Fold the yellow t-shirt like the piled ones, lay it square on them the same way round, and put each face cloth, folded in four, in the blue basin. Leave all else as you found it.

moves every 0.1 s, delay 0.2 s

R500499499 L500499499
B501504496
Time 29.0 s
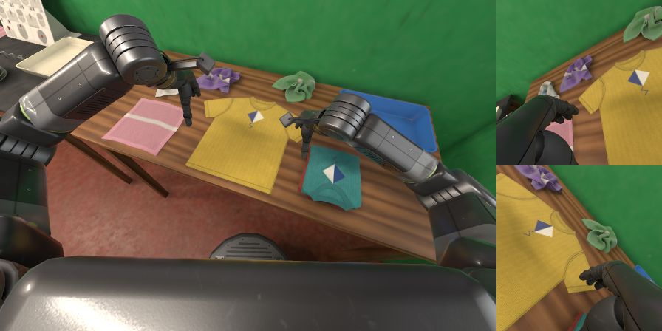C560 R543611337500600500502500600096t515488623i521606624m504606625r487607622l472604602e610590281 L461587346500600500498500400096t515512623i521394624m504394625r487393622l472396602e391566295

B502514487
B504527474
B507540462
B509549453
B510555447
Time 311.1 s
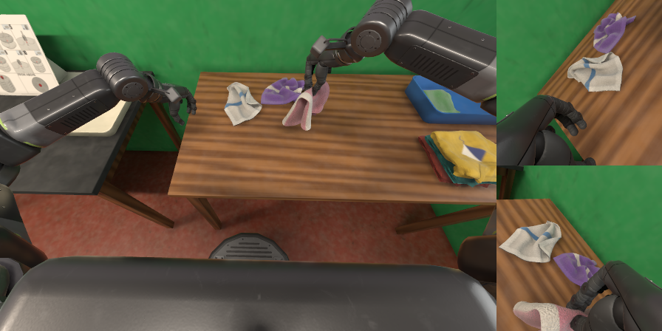C560 R549586366500600500473500596001t508533624i523546624m507551626r490543556l478542551e615545290 L449606357500600500461500408039t515480624i524426626m506427625r490460566l478461560e380566282

R519499505500516499500
R517498504500514500500
R514501503500511500500
R510499502500508500500
R506498501
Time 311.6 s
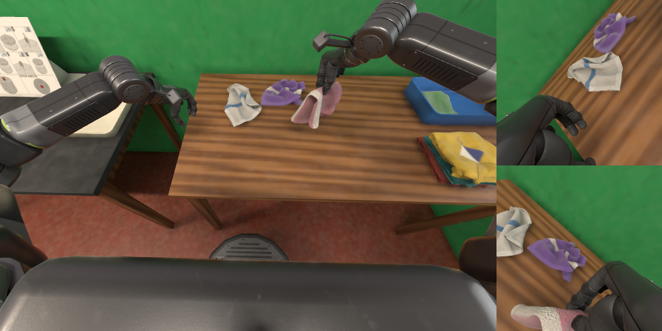C560 R557588369500600500497500600000t507533624i523545624m507552626r490543556l478542551e616545290 L449608357500600500461500408039t515480624i524426626m506427625r490460566l478461560e380566282

hold
hold
hold
R500499499500501500500
hold
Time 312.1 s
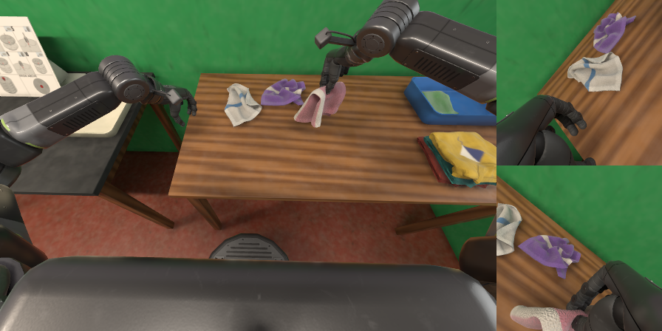C560 R559587369500600500501500600000t507533624i523545624m507552626r490543556l478542551e616545290 L449608357500600500461500408039t515480624i524426626m506427625r490460566l478461560e380566282

hold
hold
hold
hold
hold
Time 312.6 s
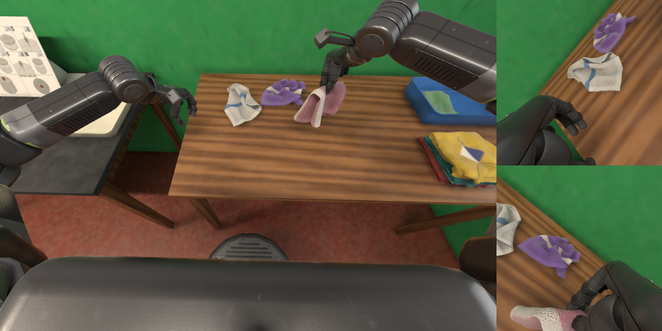C560 R559587369500600500502500600000t507533624i523545624m507552626r490543556l478542551e616545290 L449608357500600500461500408039t515480624i524426626m506427625r490460566l478461560e380566282

hold
hold
hold
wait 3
B501496500
B502490500
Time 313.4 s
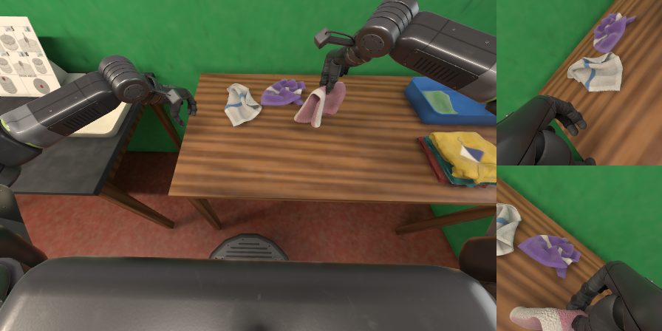C560 R559588369500600500502500600000t507533624i523545624m507552626r490543556l478542551e616545290 L449608357500600500461500408039t515480624i524426626m506427625r490460566l478461560e380566282

B503483500
R504500499 B504477500
B506472500
B507468500
B508463500
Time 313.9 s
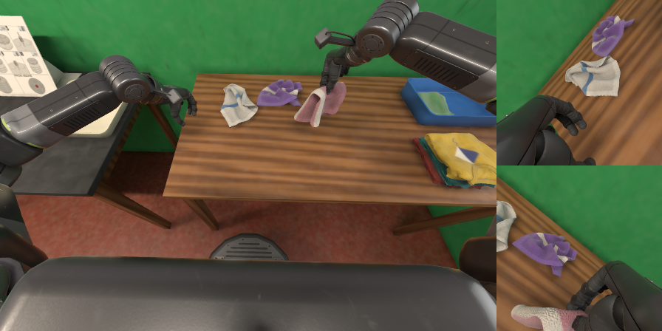C560 R559587369500600500502500600000t507533624i523545624m507552626r490543556l478542551e619545290 L449608357500600500461500408039t515480624i524426626m506427625r490460566l478461560e383566283

B508457500
B509453500
B510450499
B511446499
B511443500
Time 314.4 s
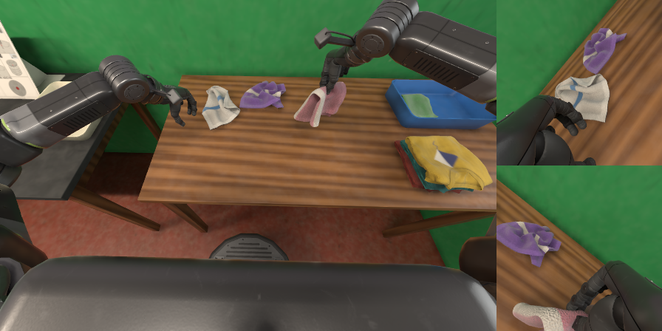C560 R559587369500600500502500600000t507533624i523545624m507552626r490543556l478542551e620545290 L449608357500600500461500408039t515480624i524426626m506427625r490460566l478461560e384566283

B512440500
B513437500
B514434500
B514433500
B514431499
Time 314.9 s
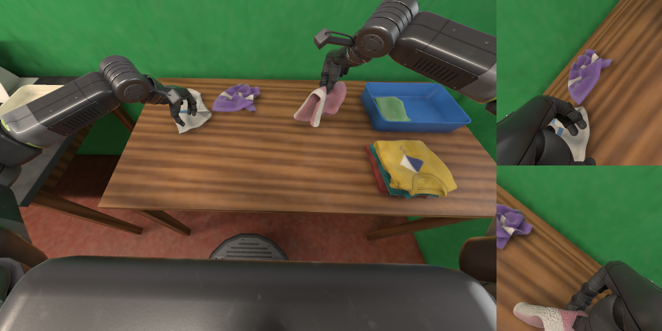C560 R559587369500600500502500600000t507533624i523545624m507552626r490543556l478542551e617545290 L449608357500600500461500408039t515480624i524426626m506427625r490460566l478461560e381566283

B514430499
B514429500
B514430500
B514430500
B514432499
